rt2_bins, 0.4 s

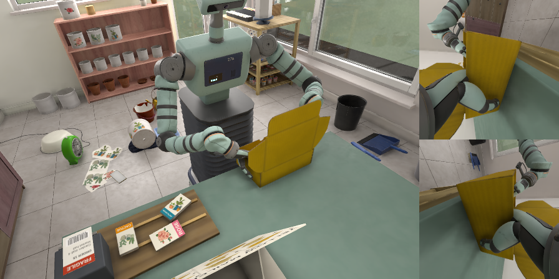R 545 -107 803, 58 5 -81, -5 100 3, 8, tips 11 27 104, 17 46 103, 3 50 103. L 538 118 804, 58 -2 -81, -2 100 -3, 13, tips 13 -27 104, 17 -52 105, 3 -53 105. Base. Camera 1093 -465 1467, -75 28 -60, 41 91 -9

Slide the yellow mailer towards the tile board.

0 128 128 135 128 128 128 209 127 121 130 128 132 129 128 126 129 129 128 135 128 128 128 215 128 132 129 128 131 129 128 132 128 128 128 128
